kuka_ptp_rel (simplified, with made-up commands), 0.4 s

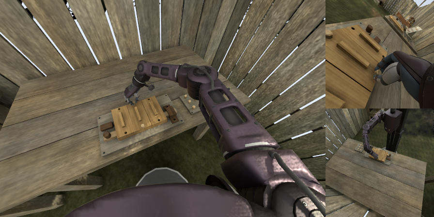R joints 85 2 -103 55 129 -60 -72, 510 125 68, 1 0 -100, -35 94 0, 8, tips 12 29 104, 20 49 105, 4 50 105, -9 35 48, -19 34 44. Torso joints 647. Base. Camera 123 -6 538, 58 -4 -82, -7 -100 0

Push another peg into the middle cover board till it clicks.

PTP_REL {A1 0.04, A2 0.08, A3 -0.01, A4 0.17, A5 -0.02, A6 0.07, A7 0.07}
GRIP(12.7)
SET_thumb({thumb_x -2.1, thumb_y -23.6, thumb_z 8.0})
SET_index({index_x 1.9, index_y 13.4, index_z 3.7})
SET_middle({middle_x -0.5, middle_y 13.6, middle_z 4.6})
SET_little({little_x -0.2, little_y -1.1, little_z 1.2})
